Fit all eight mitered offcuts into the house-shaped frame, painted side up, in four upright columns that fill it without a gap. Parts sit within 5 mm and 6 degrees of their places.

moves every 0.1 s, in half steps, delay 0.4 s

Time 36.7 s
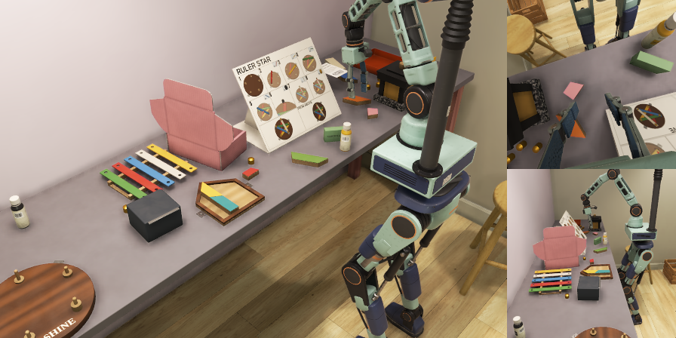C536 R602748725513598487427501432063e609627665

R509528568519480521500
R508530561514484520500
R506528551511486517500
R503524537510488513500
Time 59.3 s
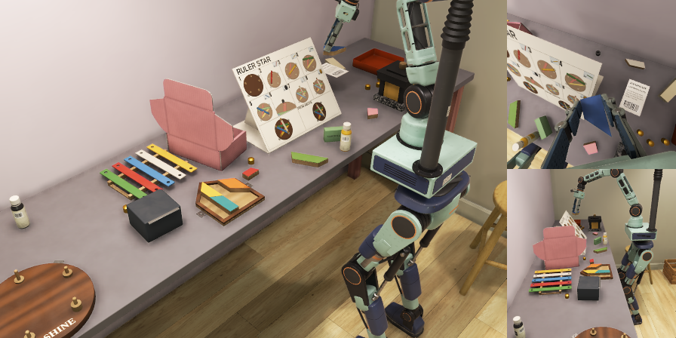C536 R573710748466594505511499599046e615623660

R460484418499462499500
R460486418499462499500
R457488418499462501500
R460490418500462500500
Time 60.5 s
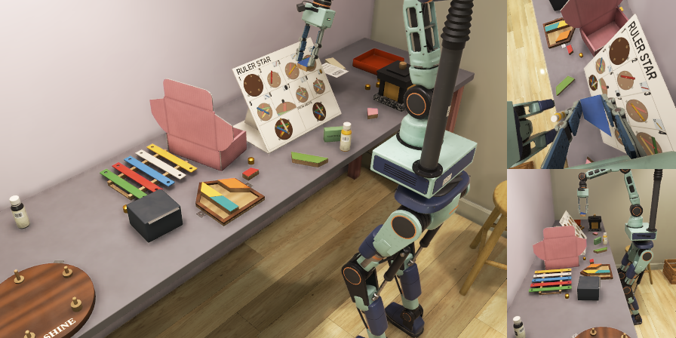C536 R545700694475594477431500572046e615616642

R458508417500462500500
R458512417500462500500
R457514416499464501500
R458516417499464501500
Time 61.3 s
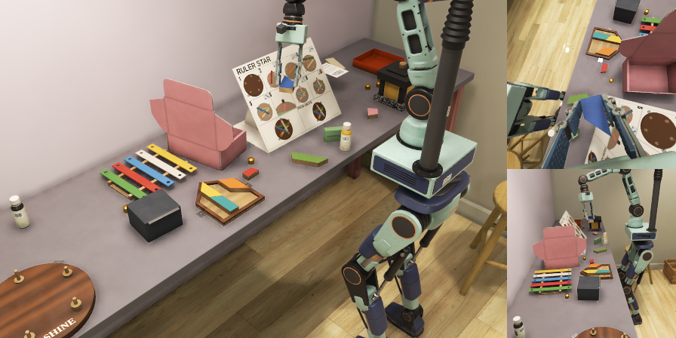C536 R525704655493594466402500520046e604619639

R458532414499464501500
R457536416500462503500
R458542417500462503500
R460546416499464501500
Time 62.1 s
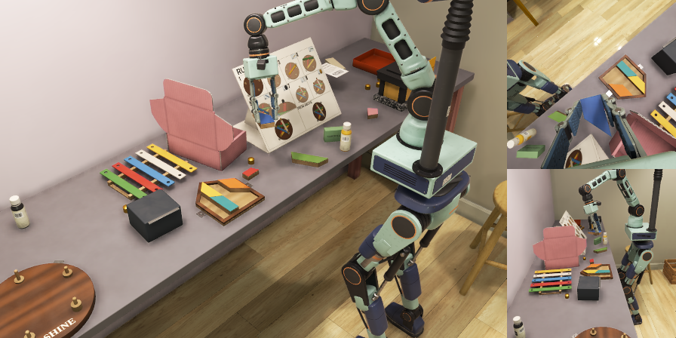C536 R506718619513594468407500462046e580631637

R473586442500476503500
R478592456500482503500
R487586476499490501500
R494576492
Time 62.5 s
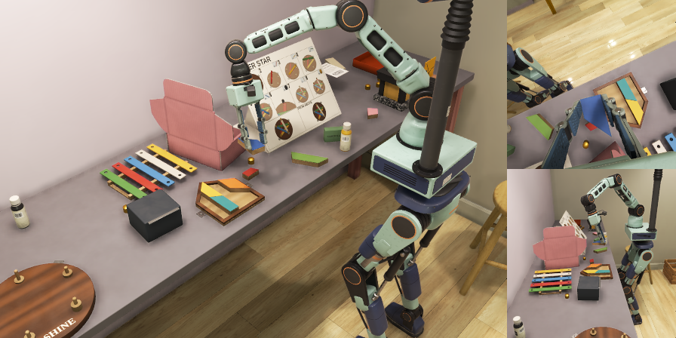C536 R497732602521594472420500440046e564645632

R497556500
R500538500501500501500
R501522501
R500512500
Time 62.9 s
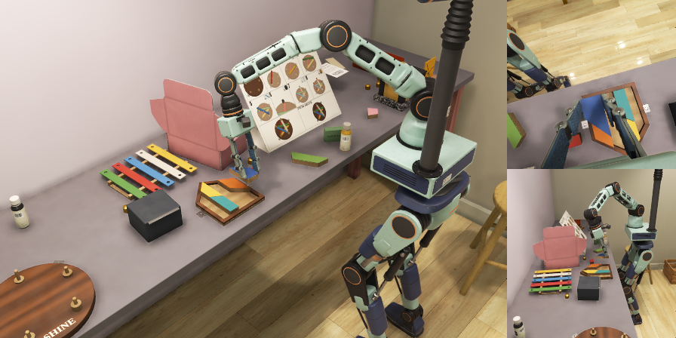C536 R493749594524594475428500431046e557654628

hold
R500500500
R501500501
hold
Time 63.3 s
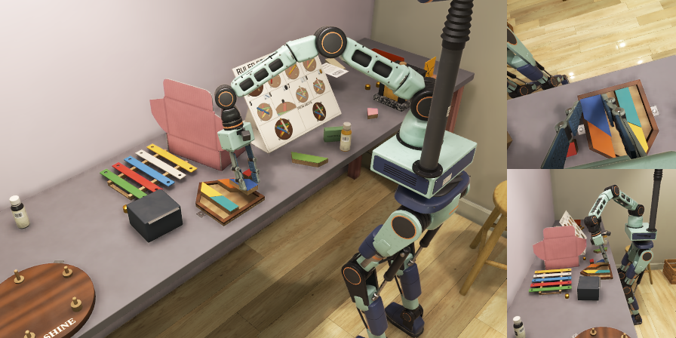C536 R493758594524594475428500430046e555658628

hold
hold
R500504497
R501510496501498499500
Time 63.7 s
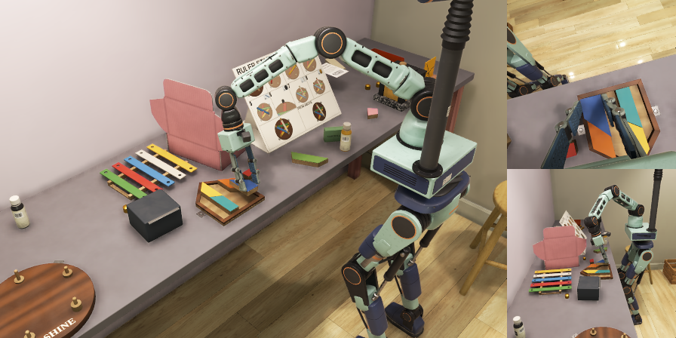C536 R493759594524594475428500430046e555658628

R501514499503498497500
R500514500
R500514500501500499500
R500514500
R500514500
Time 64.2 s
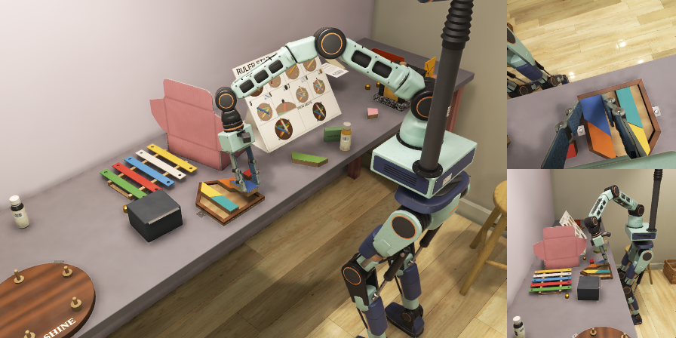C536 R493760593525594476429501430046e554659628

R501514501
R501514501
R501512501
R501510501
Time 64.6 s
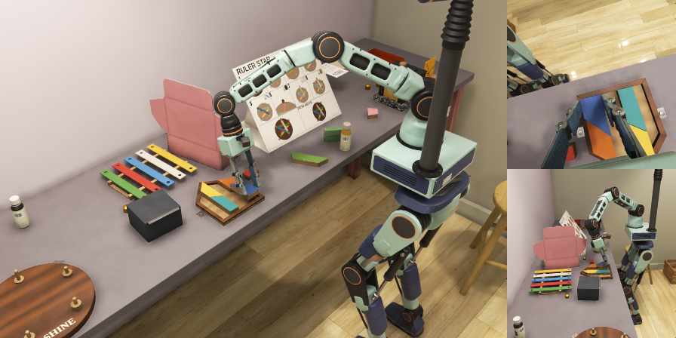C536 R493763593526594477429502430046e553661627

R501508501
R503506500
R503504500500500500510
R500500500500500500507
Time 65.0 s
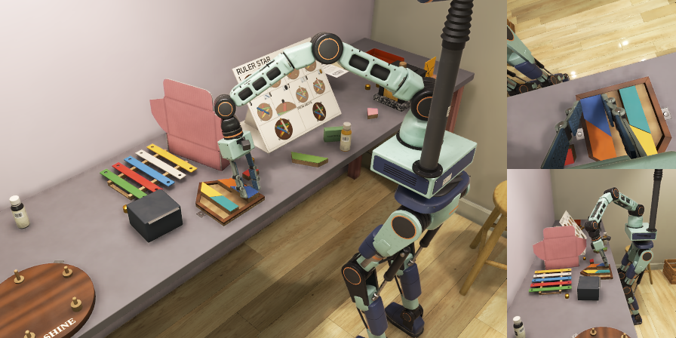C536 R493766594526594477429502430046e552662627

R500500500
R500500500
hold
hold
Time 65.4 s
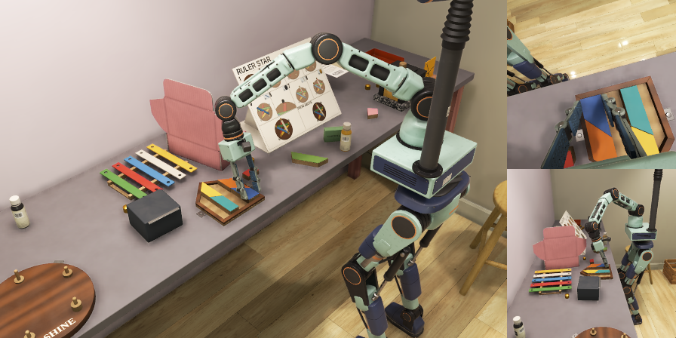C536 R494767594525594477429502430046e552662627

R500488500
R500472500
R500452500
R501434501
R510422510500498500500
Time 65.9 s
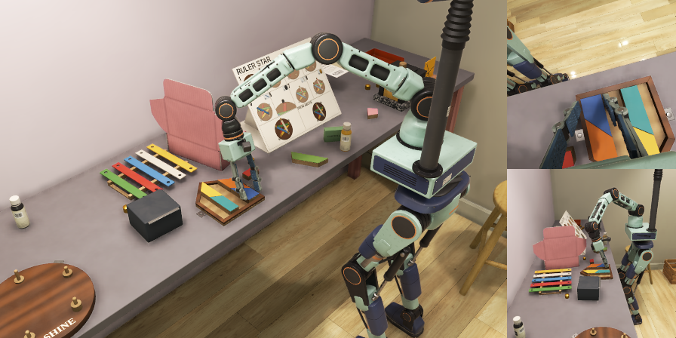C536 R494767594526594477429502430053e553662627

R521418521499494499500
R540432539497488497500
R556452557496484496504
R564472566497482494500
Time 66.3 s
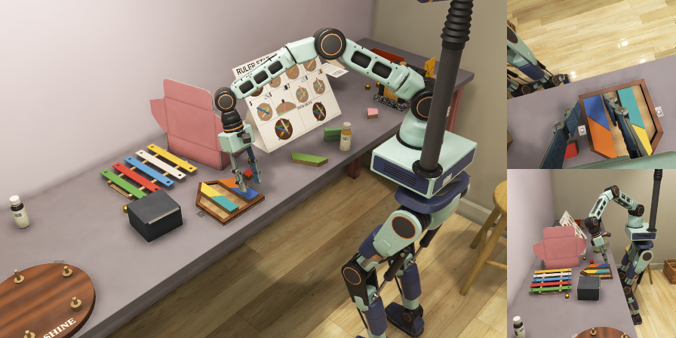C536 R494755594525594477429502430053e557654628

R567484569497482494500
R569494570497482494500
R570500571497482494500e534476539
R569508570497480494500
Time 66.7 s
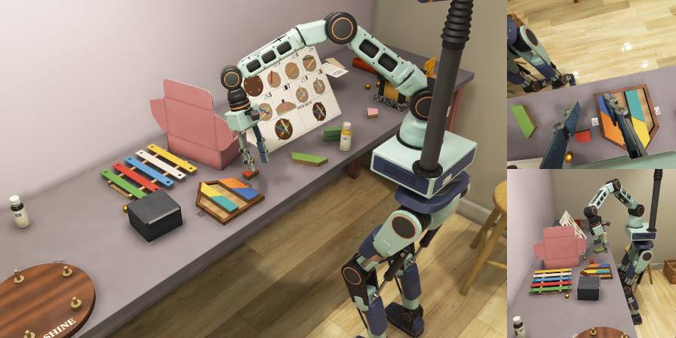C536 R502743602528593477434501425053e563646632

R569516570496480493500
R569522567497482494500
R566530567497482494500
R563538564497482494500
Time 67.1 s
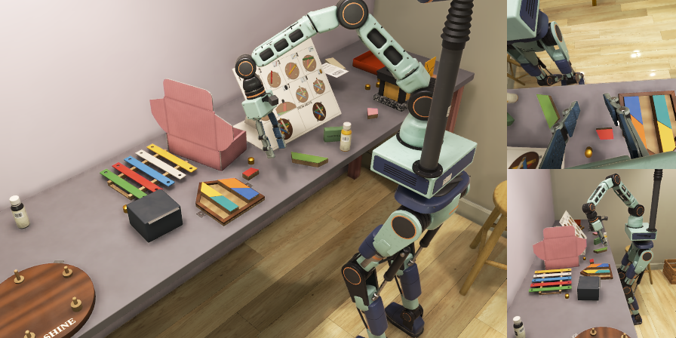C536 R519741619535591479446501416057e574637642

R559544560500484494500
R549546548500488494500
R537544536500490497500
R521540524500492497500
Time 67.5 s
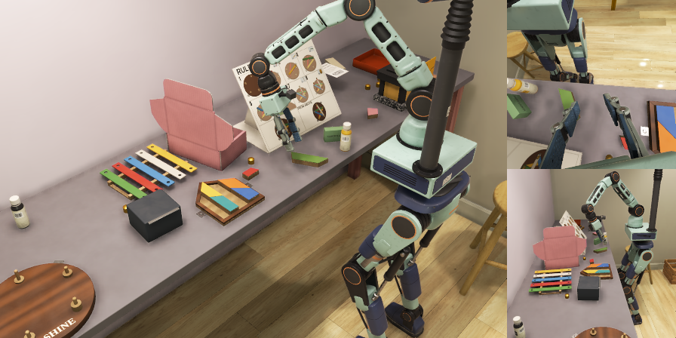C536 R532745632540589481457500410057e578635647

R513530513
R503518506
R501510501
R500504500
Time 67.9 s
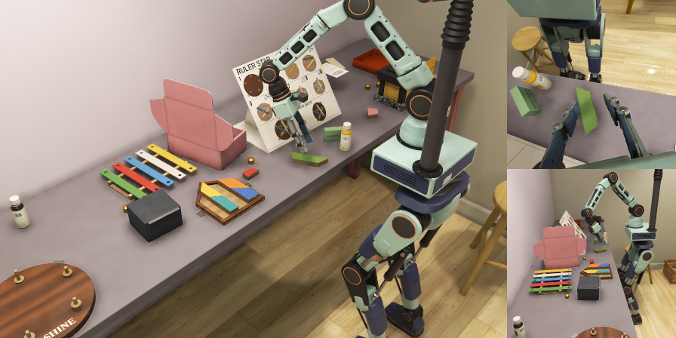C536 R544756643545588484467500406057e578638652

hold
R500500500
hold
hold
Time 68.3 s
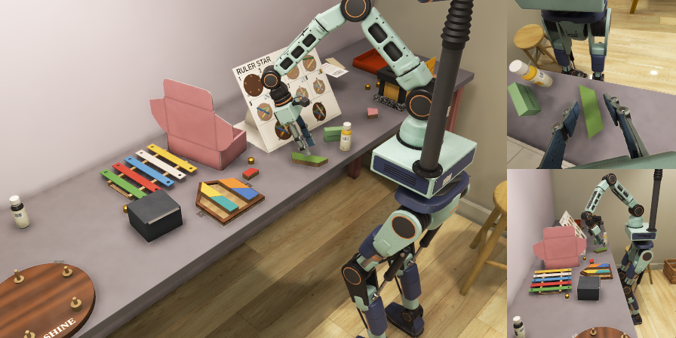C536 R545760644546587484468500405057e577639653

R500508503
R499516507
R499524510
R499526510
R500526506
R500522503
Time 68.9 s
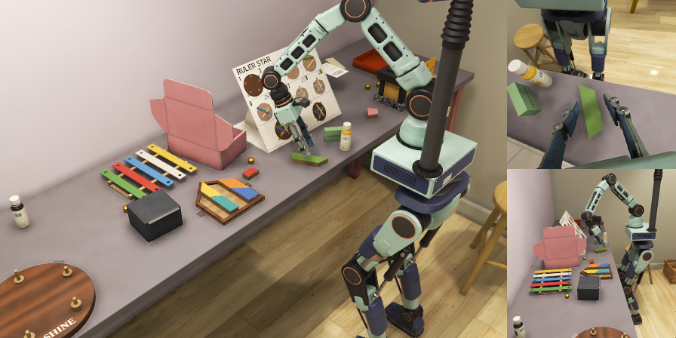C536 R545761645546587484468500405057e577640653

R500514500
R500506500
R500502500
R500500500501500501460
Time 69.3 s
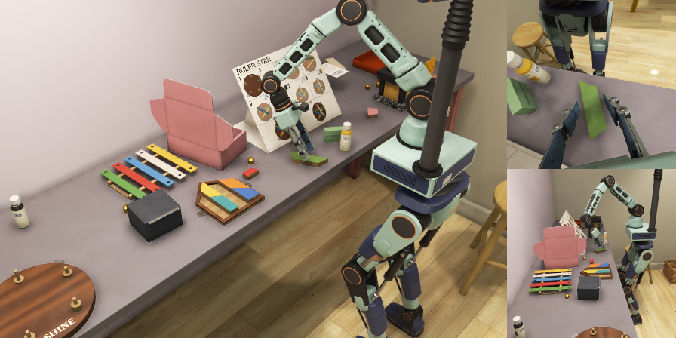C536 R545766646546587484468500405057e575643655

R500500500501500501460
R500500500500500500460
R500500500500500500460
R500500500500500500460
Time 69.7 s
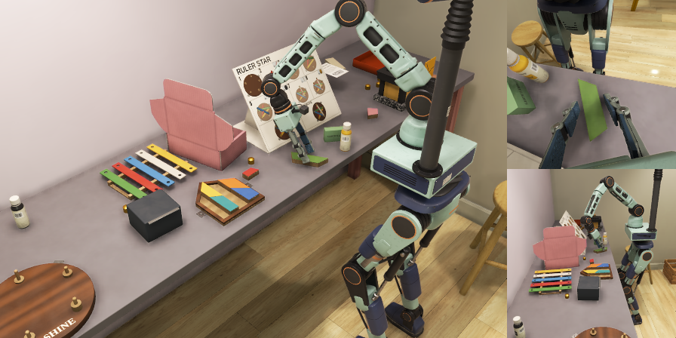C536 R545768646546587484468500405057e574644655

hold
hold
hold
R500486500
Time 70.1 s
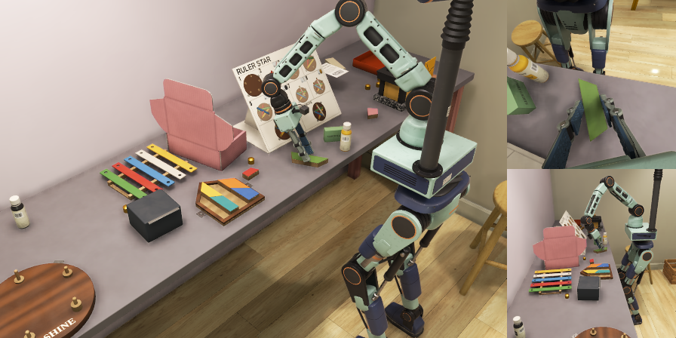C536 R545768646546588485468501405039e574643655

R500470500
R500448497500498500500
R497430494500492500500
R496416487501480499500
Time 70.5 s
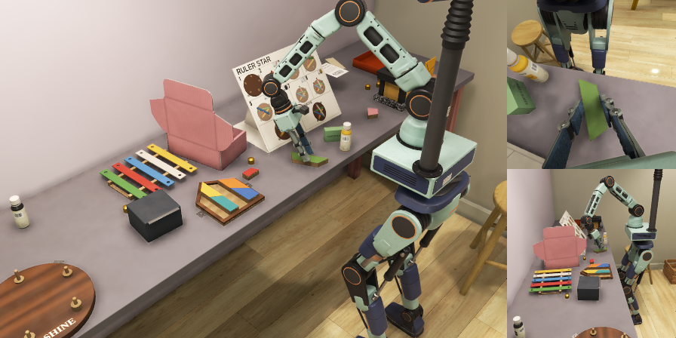C536 R545768646546588485468501405038e574643655

R493410479501470499500
R488418475501464499500
R488430475501464499500
R488442475503464497500
